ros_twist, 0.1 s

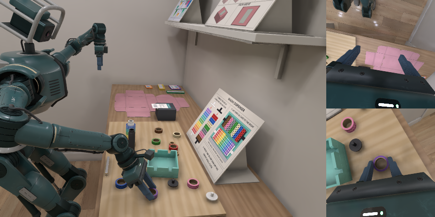R 515 -458 27, 56 -15 -81, -25 -97 0, 41. L 288 331 293, 0 0 -100, 0 100 0, 110. Base. Camera 414 -1104 581, 17 92 -36, 99 -16 7

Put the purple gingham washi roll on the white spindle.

right_twist: {linear: {x: 0.000, y: 0.007, z: 0.065}, angular: {x: 0.00, y: 0.00, z: 0.04}}
right_gripper: {position: 0.033}
left_twist: {linear: {x: 0.000, y: 0.000, z: 0.000}, angular: {x: 0.00, y: 0.00, z: 0.00}}
left_gripper: {position: 0.110}
cmd_vel: {linear: {x: 0.000, y: 0.000}, angular: {z: 0.00}}
